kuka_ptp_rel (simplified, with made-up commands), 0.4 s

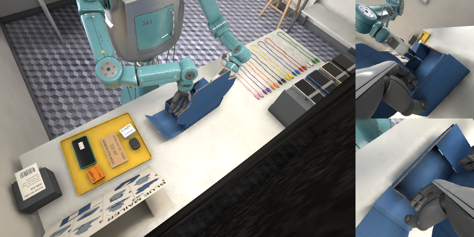R joints 76 18 -80 89 57 -97 -27, 494 -126 81, 16 -71 -68, 4 70 -72, 21, tips 15 29 124, 21 65 126, 4 65 126. L joints 34 22 -22 94 70 -73 -65, 510 102 62, 24 -24 -94, -7 96 -26, 35, tips 15 -21 124, 21 -72 125, 4 -70 124. Torso joints 265. Base. Camera 892 -429 890, -38 32 -87, 56 83 6

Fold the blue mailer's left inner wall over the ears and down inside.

R: GRIP(42.0)
R: SET_index({index_x 0.1, index_y -1.1, index_z 0.4})
R: SET_middle({middle_x 0.2, middle_y -0.4, middle_z -1.3})
L: PTP_REL {A1 0.11, A2 -0.18, A3 0.22, A4 -2.79, A5 1.61, A6 0.02, A7 -2.02}
L: GRIP(22.6)
